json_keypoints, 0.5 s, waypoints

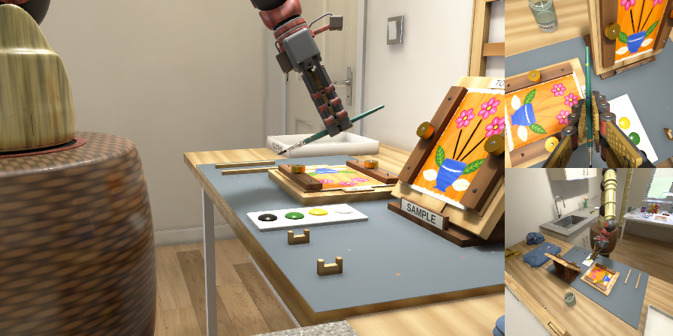R 588 3 162, 30 -35 -89, -60 -79 11, 8. Base. Camera -35 -666 270, 53 82 -21, 84 -54 -1
{"arm": {"points": [551.8, 45.6, 268.3, 596.7, 14.6, 160.5, 579.7, -7.9, 163.5]}, "base": [0.0, 0.0, 0.000]}

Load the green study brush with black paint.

{"arm": {"points": [598.8, 116.6, 231.5, 685.3, 63.7, 166.5, 677.4, 46.2, 173.5]}, "base": [0.1, -0.1, 0.000]}
